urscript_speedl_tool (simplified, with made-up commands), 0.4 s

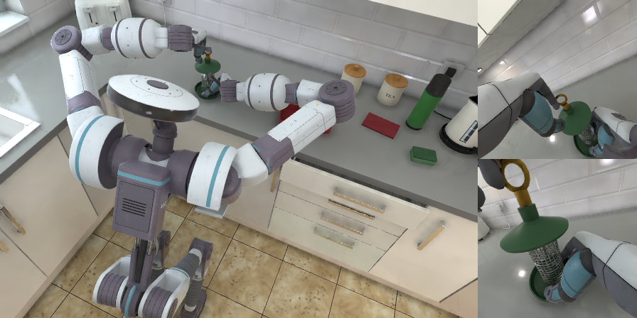R -72 1022 1289, -60 72 35, 48 -2 88, 46, tips 25 12 153, 21 103 155, 8 54 92. L -111 825 1262, 7 95 30, -16 31 -94, 14, tips 22 -34 153, 23 -80 154, 9 -55 93. Camera 1958, 5 76 64, 100 -6 0

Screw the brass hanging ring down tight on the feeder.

right: speedl(in_tool([0.000, 0.000, 0.000, 0.00, 0.00, 0.00]), a=5)
right: rq_move(150)
right: set_thumb([0.000, 0.000, 0.000])
right: set_index([0.000, 0.000, 0.000])
right: set_middle([0.000, 0.000, 0.000])
left: speedl(in_tool([0.043, -0.060, 0.022, -0.02, -0.22, -0.68]), a=5)
left: rq_move(224)
left: set_thumb([0.000, 0.000, 0.000])
left: set_index([0.000, 0.000, 0.000])
left: set_middle([0.000, 0.000, 0.000])
